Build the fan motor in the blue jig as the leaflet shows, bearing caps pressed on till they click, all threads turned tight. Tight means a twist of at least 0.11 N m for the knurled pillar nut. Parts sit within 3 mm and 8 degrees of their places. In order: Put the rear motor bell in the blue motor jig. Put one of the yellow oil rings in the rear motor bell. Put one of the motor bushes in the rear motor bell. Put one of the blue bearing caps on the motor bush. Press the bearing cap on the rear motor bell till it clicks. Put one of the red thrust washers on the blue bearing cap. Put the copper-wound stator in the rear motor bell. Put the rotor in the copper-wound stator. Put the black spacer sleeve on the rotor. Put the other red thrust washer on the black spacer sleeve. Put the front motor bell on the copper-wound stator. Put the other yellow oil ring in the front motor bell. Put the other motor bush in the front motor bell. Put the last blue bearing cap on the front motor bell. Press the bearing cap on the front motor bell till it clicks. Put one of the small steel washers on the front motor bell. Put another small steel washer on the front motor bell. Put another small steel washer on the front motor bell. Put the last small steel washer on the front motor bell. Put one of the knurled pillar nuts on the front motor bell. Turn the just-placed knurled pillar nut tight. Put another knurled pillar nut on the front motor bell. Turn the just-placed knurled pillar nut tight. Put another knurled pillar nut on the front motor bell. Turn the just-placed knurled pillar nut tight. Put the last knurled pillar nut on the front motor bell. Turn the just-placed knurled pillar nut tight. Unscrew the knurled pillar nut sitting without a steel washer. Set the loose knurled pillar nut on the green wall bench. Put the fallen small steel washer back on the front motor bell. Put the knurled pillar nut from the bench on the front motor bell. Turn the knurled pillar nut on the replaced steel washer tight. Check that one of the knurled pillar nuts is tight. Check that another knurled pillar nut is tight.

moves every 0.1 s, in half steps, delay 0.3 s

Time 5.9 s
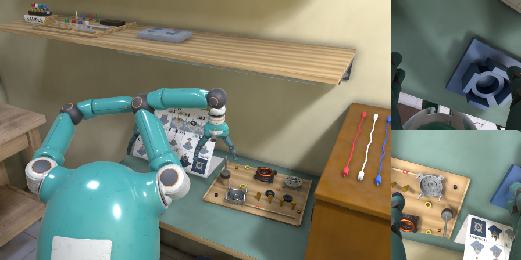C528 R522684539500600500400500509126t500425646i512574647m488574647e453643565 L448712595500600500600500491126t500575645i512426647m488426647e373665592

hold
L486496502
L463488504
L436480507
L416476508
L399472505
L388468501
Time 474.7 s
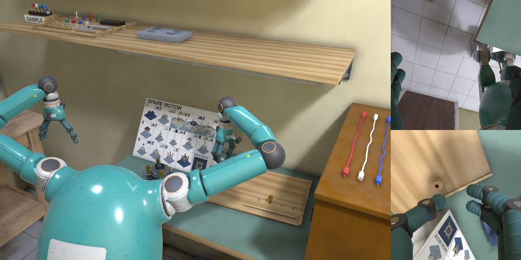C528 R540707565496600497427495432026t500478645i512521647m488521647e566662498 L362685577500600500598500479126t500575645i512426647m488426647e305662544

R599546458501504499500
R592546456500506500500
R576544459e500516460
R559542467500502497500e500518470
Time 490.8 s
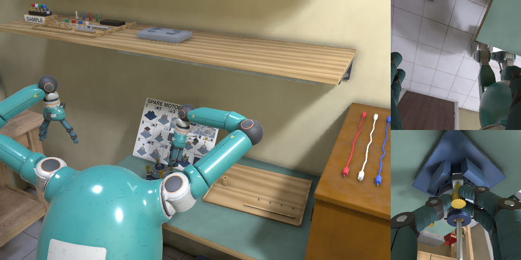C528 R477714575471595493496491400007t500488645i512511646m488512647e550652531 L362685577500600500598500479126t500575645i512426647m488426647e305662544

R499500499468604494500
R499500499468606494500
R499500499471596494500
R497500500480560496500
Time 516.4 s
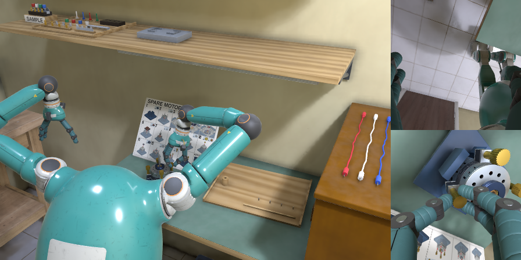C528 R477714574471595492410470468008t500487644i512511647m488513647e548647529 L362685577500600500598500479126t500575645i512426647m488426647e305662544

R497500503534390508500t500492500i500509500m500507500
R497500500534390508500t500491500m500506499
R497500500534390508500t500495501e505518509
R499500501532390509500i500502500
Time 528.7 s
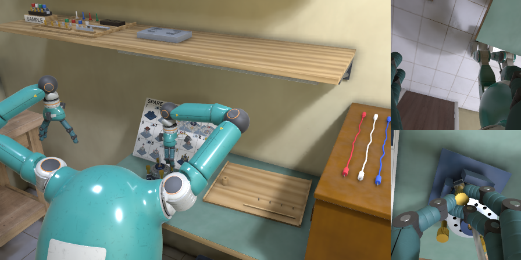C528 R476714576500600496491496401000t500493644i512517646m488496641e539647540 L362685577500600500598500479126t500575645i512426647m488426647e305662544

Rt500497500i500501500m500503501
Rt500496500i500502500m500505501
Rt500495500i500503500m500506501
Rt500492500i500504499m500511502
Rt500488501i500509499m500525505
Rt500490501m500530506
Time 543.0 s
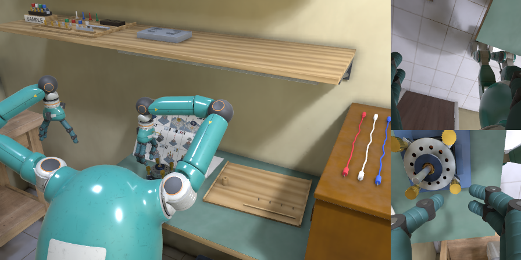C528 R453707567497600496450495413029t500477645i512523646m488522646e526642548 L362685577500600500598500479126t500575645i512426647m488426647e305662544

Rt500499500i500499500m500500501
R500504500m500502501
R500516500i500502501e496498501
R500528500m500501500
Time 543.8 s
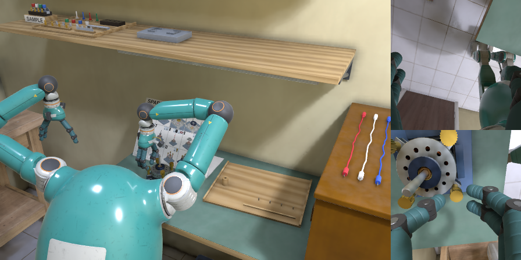C528 R453713567497600496450495414027t500478645i512521647m488521647e525643549 L362685577500600500598500479126t500575645i512426647m488426647e305662544

hold
Rt500505500i500495500m500495500
hold
Rt500506500i500495500m500495500
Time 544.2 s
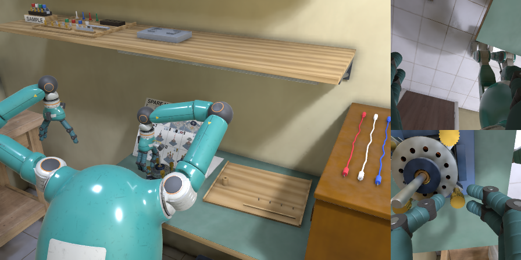C528 R453714567497600496450495414027t500478646i512521647m488521647e525644549 L362685577500600500598500479126t500575645i512426647m488426647e305662544

Rt500505500i500495500m500495500
Rt500505500i500495500m500495500
Rt500505500i500495500m500495500
Rt500501500i500495500m500494500
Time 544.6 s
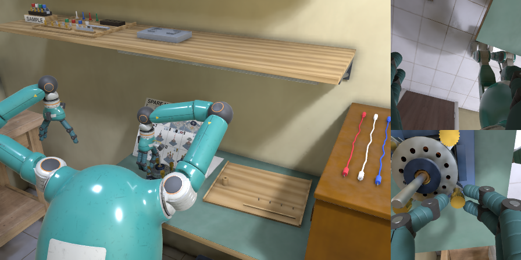C528 R453714567497600496450495414015t500484646i512516647m488516647e525644549 L362685577500600500598500479126t500575645i512426647m488426647e305662544

Ri500497500m500499500
Rt500511495i500493497m500492496
Rt500523489i500485493m500484492
Rt500531481i500478488m500476487
R500500500
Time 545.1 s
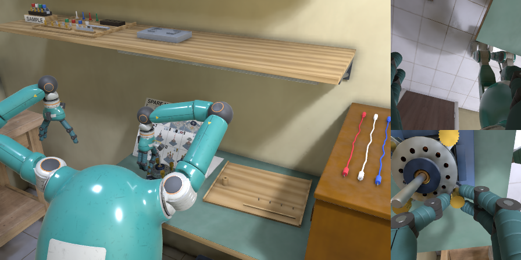C528 R453715567497600496450495414008t500487645i512511646m488512647e525644549 L362685577500600500598500479126t500575645i512426647m488426647e305662544

Rm500476488
Rt500528483
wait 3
R497500500500468500500
R497500500499438499500
R496498501499426499500
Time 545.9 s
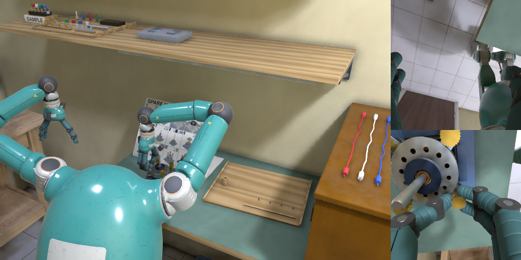C528 R454715567497600496450495414005t500489645i512509645m488511646e526644549 L362685577500600500598500479126t500575645i512426647m488426647e305662544

R496498498499424499500
R496498498500424500500
R496498498500424500500e495512510
R497498497500424500500
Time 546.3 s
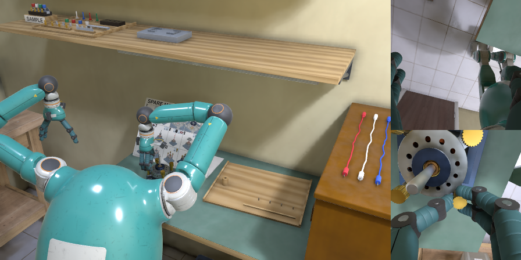C528 R453715568500600495490495401000t500491643i512509645m488508645e525648552 L362685578500600500598500479126t500575645i512426647m488426647e305662544

R497498497500424500500
R497498497499426499500
R497498497499430499500
R499498496500456500500
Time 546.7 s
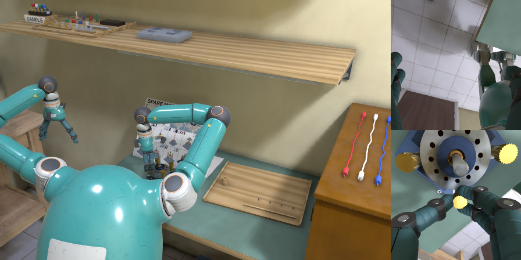C528 R453715568502600496551495414002t500491644i512510645m488509646e524652555 L362685578500600500598500479126t500575645i512426647m488426647e305662544

R500498497500484500500
hold
hold
R499498496504454486500t500525486i500480490m500481490e471488507
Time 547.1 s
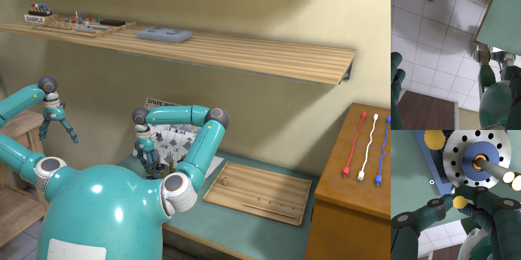C528 R452715567504600497577495436002t500490644i512510646m488509646e523654556 L362685578500600500598500479126t500575645i512426647m488426647e305662544

R496498493506408471500t500520490i500484493m500484493
R495498491501392462500t500517492i500487494m500487494
R496498493492392461500t500514493i500488494m500489495e438490517
R500498494482392471500t500512495i500489495m500490496e459482505
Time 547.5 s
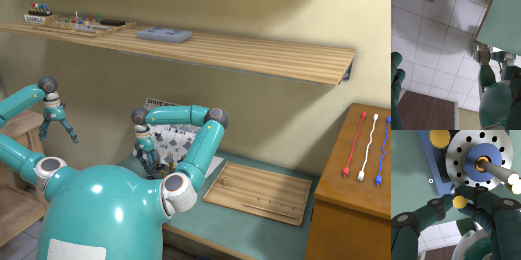C528 R452715567511599500589491456003t500490644i512510646m488509646e518653558 L362685578500600500598500479126t500575645i512426647m488426647e305662544

R503496497473392481500t500511496i500489495m500490496
R503496497468392485500t500510496i500489495e495492497
R501496499468392485500t500509496i500490495m500490495e497492497
R503496500468394485500i500491496m500490495e497492497
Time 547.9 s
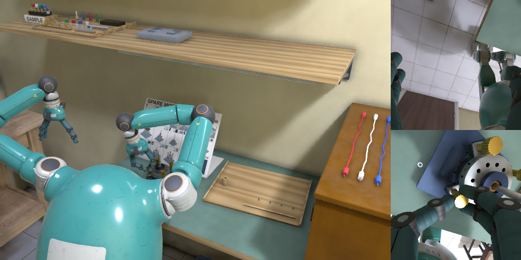C528 R452715566528596509585471545004t500491644i512512647m488512647e510652561 L362685577500600500598500479126t500575645i512426647m488426647e305662544

R501496501467394487500t500508497e499496499
R500496500467392487500
R501498499467392487500i500492498e500500500
R501498499467392487500e499496499
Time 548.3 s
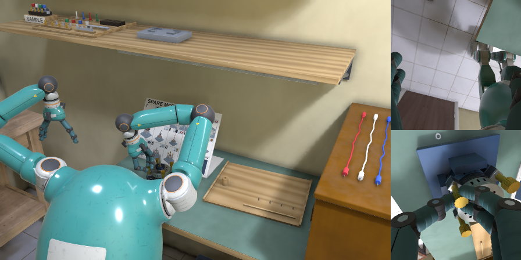C528 R453715566528595510523483596005t500490644i512512645m488512648e510651560 L362685577500600500598500479126t500575645i512426647m488426647e305662544

R500498500468400488500m500490495e500500500
R499500499479438492500i500494498
R499500499492478497500i500495499m500491496
Rt500512495
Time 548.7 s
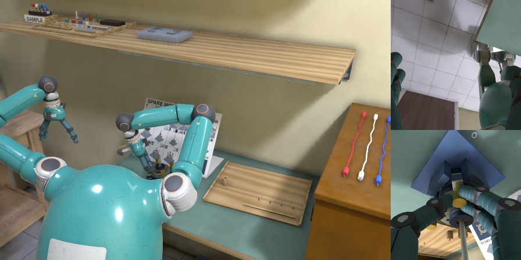C528 R453714566529595510455504589006t500488645i512510645m488513648e510652560 L362685577500600500598500479126t500575645i512426647m488426647e305662544

hold
Rt500509496i500496499m500493497
Rt500503499i500499500m500498499
R499500499503510500500t500499500i500501500m500501500
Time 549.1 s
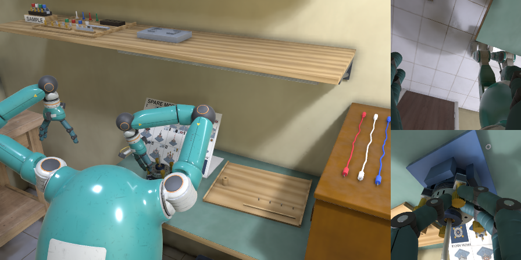C528 R453714566529595510439510579007t500488646i512510645m488513647e510652560 L362685577500600500598500479126t500575645i512426647m488426647e305662544

R499500499515548505500t500498500i500502500m500502500e495480491
R499500499528590510500t500497500i500504500m500503500
R499500499535610512500t500496499i500505500m500503499e494468484
R500500500535614512500t500492500i500511501m500507499
R499500501535614512500t500493500i500512501m500506499e490468482
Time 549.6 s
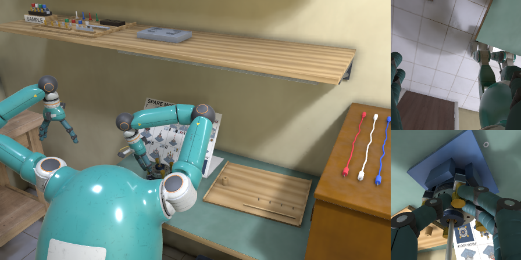C528 R453714566528595510460503592011t500486646i512511645m488516648e510649559 L362685577500600500598500479126t500575645i512426647m488426647e305662544

R499500501536614514500i500510501m500503500
R499500501536614514500i500502501e487466479
R499500501535614512500
R499500501536616514500i500497500
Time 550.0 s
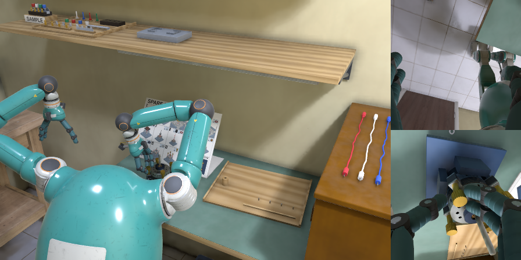C528 R452714566529595510552476582028t500478646i512523646m488522647e508642555 L362685577500600500598500479126t500575645i512426647m488426647e305662544

R499500501536614514500e486468478
R500498503535612512500
R500498503535614512500
R500500503535612512500e491482487
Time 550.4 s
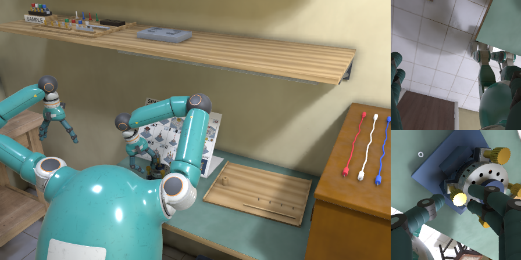C528 R452715566529595510595471508028t500477646i512522647m488522647e505635551 L362685577500600500598500479126t500575645i512426647m488426647e305662544

R501500501535610512500e494486490
R501500501535608512500e500498497
R501498501535608512500t500503500i500498500m500497500
R503498500535610512500t500506500i500495500m500494500e501500499
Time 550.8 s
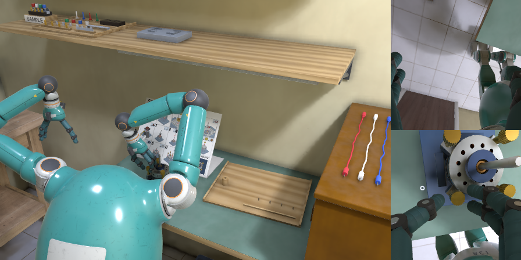C528 R452714567529595509568486428028t500477646i512522647m488522647e503631548 L362685577500600500598500479126t500575645i512426647m488426647e305662544

R501498499535608512500e503500500
R503502500533608513500t500506500i500495500m500494500e503502500
R501500501533610513500t500506500i500495500m500494500e501498499
R501500499533610513500t500501500i500495500m500494500e500496497
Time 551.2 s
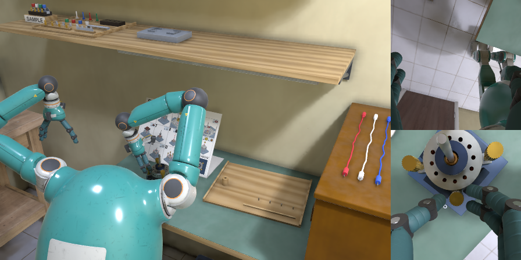C528 R453714567529595510505509401021t500481646i512519647m488518647e503630547 L362685577500600500598500479126t500575645i512426647m488426647e305662544

R502500496535610512500t500500499i500495500m500494500
R502500496526584509500i500495500m500499500
R500498497511538504500i500495500m500499499e499498499
R500500500493480498500i500495500e522542534
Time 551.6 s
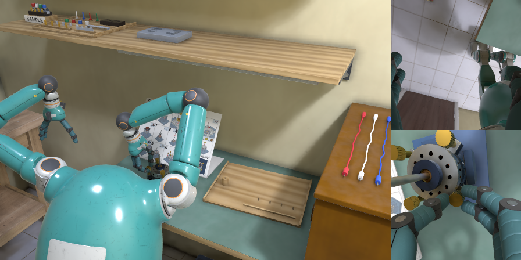C528 R453714567529595510424529442013t500483646i512513647m488512647e503629546 L362685578500600500598500479126t500575645i512426647m488426647e305662544

R500502503476426491500i500495500e537580560
R500502503467396489500t500504499i500499499m500497499
R500500503464386486500t500508497i500496497m500495498
R499500501467386487500t500512495i500493496m500492497
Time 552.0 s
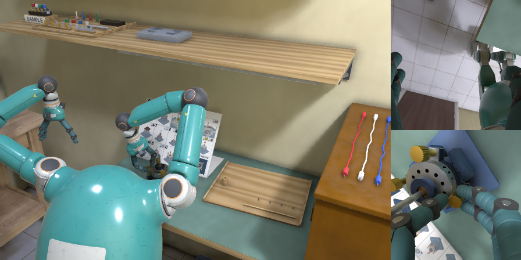C528 R453714566529595510423529443012t500482646i512508647m488512647e506636551 L362685577500600500598500479126t500575645i512426647m488426647e305662544

R497500500465388488500i500491496m500492497e502522514
R497500500465388488500i500491496
R496500498465388488500
R495500497464386486500t500509497i500490496
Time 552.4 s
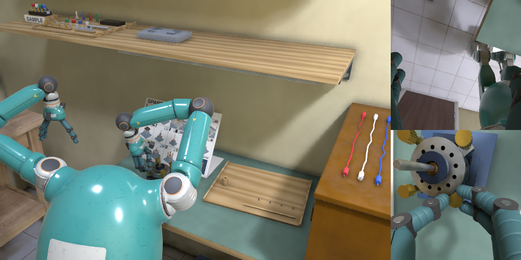C528 R453714567529595510505509400008t500485645i512509647m488511646e509644556 L362685577500600500598500479126t500575645i512426647m488426647e305662544

R495500497464384486500e499526514
R496502496464386486500
R496502496464386486500i500488494
R498502494464386486500e497510505
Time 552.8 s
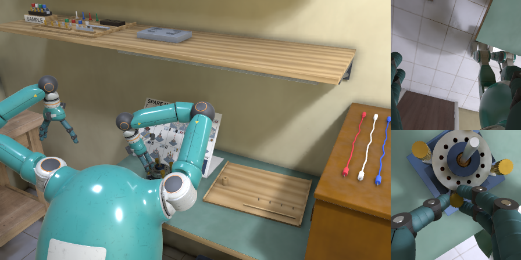C528 R453714567529595510570486430007t500486644i512510647m488510646e509650560 L362685578500600500598500479126t500575645i512426647m488426647e305662544

R498502494462386488500e499496499
R499500496464386486500
R500500494464386486500t500506498i500489495m500492497e501502501
R500500494464384486500e500500500
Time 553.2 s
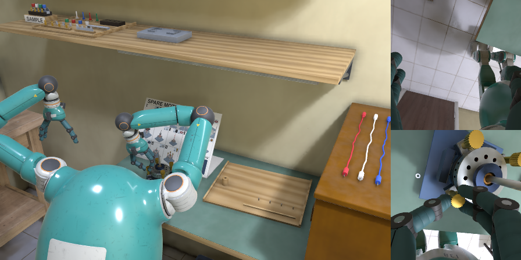C528 R452714567529595510593470523007t500487644i512510647m488511647e509653561 L362685578500600500598500479126t500575645i512426647m488426647e305662544

R500500494464386486500e501504501
R502500496464386486500e499498499
R502500496464386486500
R502500496464386486500e500500500
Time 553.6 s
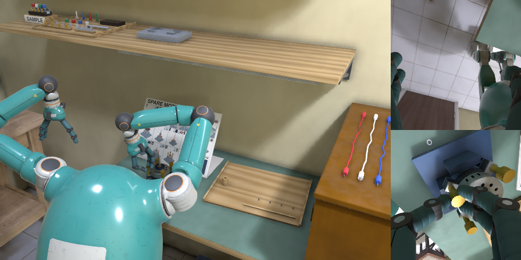C528 R452714566529595511538479590007t500486644i512510646m488511647e510654562 L362685578500600500598500479126t500575645i512426647m488426647e305662544

R502502496464390486500e500500500
R502502496471412488500
R500502497483454493500t500508497i500489496
hold
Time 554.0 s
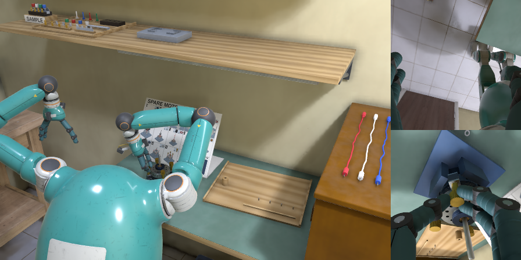C528 R453714566528595511466500594008t500485645i512509646m488511647e510654562 L362685578500600500598500479126t500575645i512426647m488426647e305662544

R500500497499498499500
hold
hold
Rt500505498i500495498m500496498e500486494
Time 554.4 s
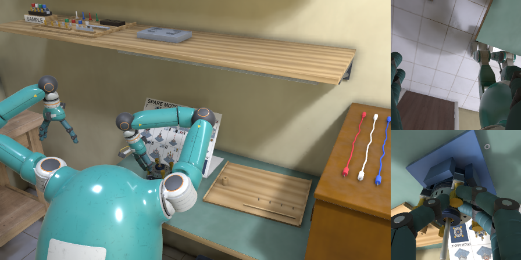C528 R453714566528595510439510579007t500485645i512508645m488510646e510656562 L362685578500600500598500479126t500575645i512426647m488426647e305662544

R502500496503510500500t500501500i500499500m500499500e498474489
R500500497515550505500t500499500i500501500m500501500e495462483
R500502497528590510500t500497500i500502500m500502500
R500502497535610512500t500496500i500504500m500503500e493464483
